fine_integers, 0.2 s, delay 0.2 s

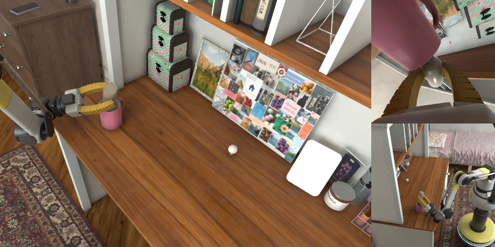R 629 269 158, 73 -61 30, 46 77 44, 42. Camera 248 -430 807, 52 48 -70, 73 -68 8
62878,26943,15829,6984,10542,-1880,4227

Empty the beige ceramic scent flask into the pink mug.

63756,28238,16256,4493,11679,-3266,3247
